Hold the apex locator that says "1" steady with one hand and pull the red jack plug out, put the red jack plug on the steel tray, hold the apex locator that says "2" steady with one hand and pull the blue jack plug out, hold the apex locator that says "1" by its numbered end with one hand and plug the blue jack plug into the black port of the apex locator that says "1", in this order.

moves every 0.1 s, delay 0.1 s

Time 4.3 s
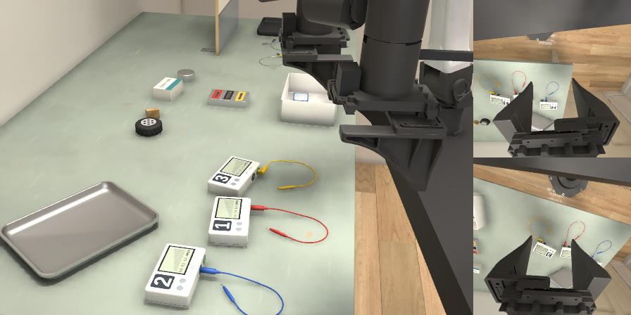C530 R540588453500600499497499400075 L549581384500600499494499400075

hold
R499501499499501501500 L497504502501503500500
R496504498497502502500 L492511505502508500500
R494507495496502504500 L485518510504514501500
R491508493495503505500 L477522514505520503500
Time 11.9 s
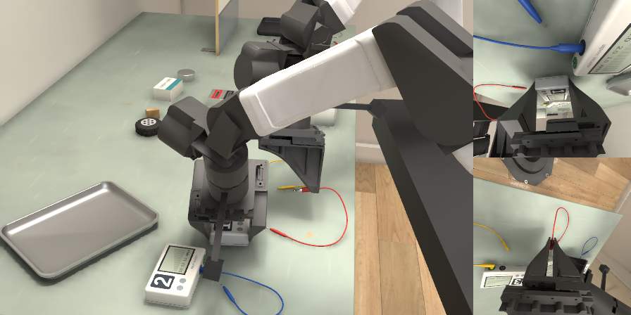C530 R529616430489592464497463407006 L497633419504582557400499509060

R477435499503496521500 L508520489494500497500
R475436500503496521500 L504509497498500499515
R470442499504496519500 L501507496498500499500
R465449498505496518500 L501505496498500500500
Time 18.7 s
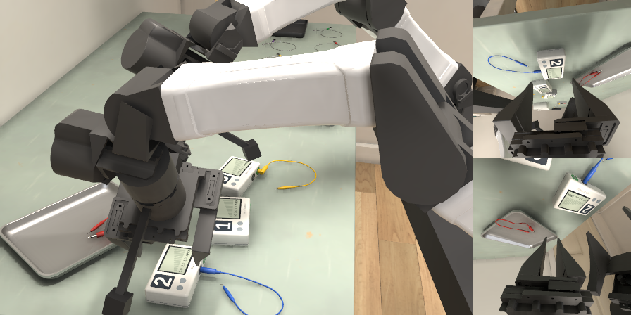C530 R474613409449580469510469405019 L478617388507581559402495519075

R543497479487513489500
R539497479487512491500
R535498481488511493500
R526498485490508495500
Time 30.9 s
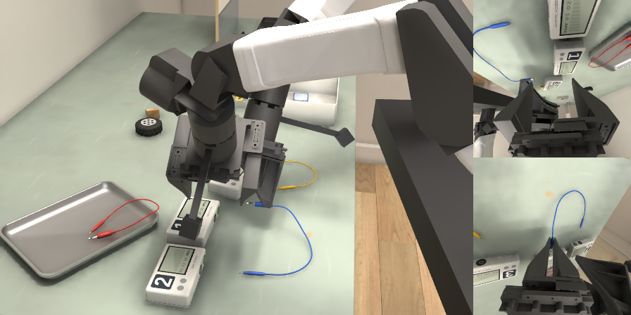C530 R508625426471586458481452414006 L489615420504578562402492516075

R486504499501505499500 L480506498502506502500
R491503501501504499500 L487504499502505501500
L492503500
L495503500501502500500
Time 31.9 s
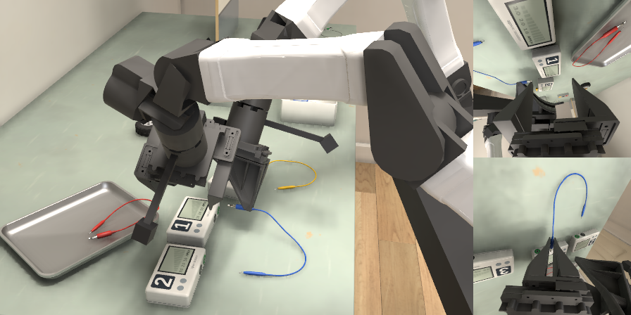C530 R504625425470586460476452415006 L481616420505577564404486524075

R504512502500499498500 L496519499502501497500
R504515503 L496526498502500496500
R504516504500499498500 L497529498502500496500
R503516503 L500532498501500495500
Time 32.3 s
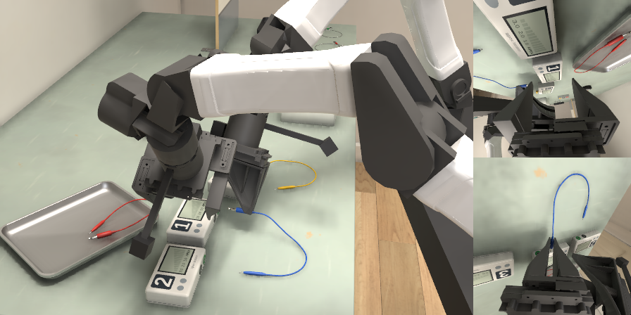C530 R504628425470586459477452415006 L480622420507575566404489524075

R501515502 L505536496499501493500
R495511501499499500500 L507533496
R490506500499498501500 L505524497
R490504501 L501515499500500498500
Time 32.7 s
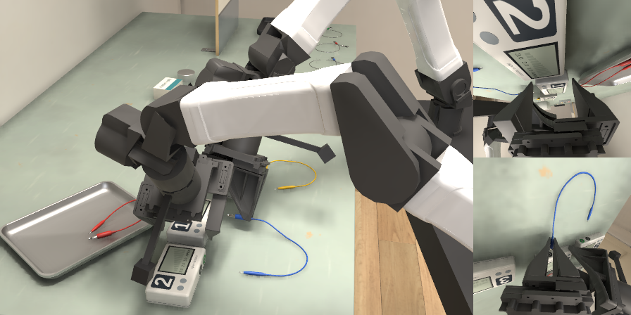C530 R503631425471586459478452415006 L481631419511575565403494524075

R491503501500499500500 L501513499
hold
R495502500 L500507499501500499470
R496502501
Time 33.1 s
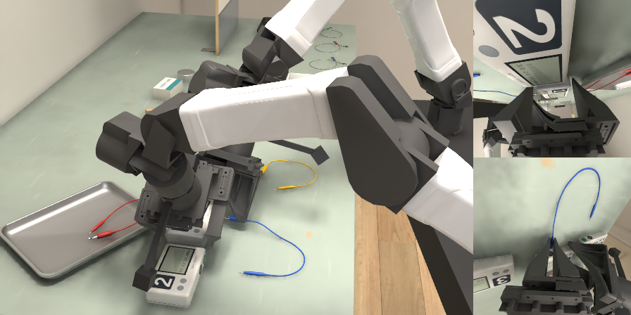C530 R501631425471586459478452415006 L481632419512575565403494524073

hold
L501506499
L502508498499500498500
L508520491496500495500
L513532484492499493500
L515534484491499492500
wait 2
R494501499499500501500 L516536483491499491500
R491500499498500502500 L517539482490499491500
R490499499498500503500
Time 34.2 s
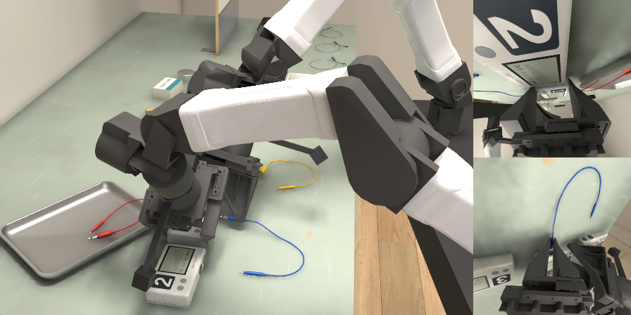C530 R500631426470586459478452415006 L481633419512575564403494524060

R491499500498500503500
R491500500
R491500501499500502500
R486499502499501504500 L517539482
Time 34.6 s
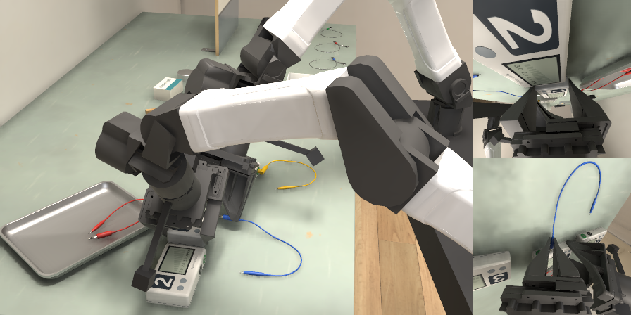C530 R499631425468585458479450416006 L481633419512576564403494524060

R481498503499502506500
R481499503500502507500
R481500504
R482502504500502506500
R481503504 L518539482490499490500
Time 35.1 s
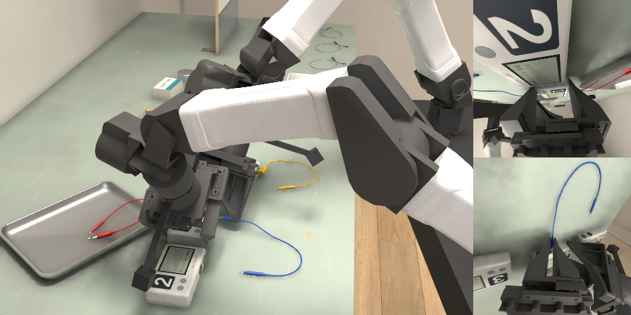C530 R498631426468585458479450416006 L481633419512576564403494524060

R476503506501504508500 L525540482489500488500
R470501508502505510500 L532541481489500485500
R464498509502506513500 L538542479488500482500
R459495510502507515500 L544544478487501480500
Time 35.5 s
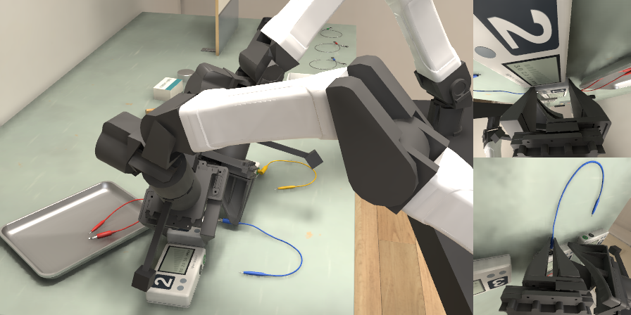C530 R498633426468585458479450416006 L481633419513575564403495525060

R458495511 L545543478487501479500
R458495511
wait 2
R476500506501504508500 L529541479489500485500
R491503503500501502500 L516539481490499491500
R489503504 L515538483490499492500
R484503506501503504500
R483503507502503505500
R483504506
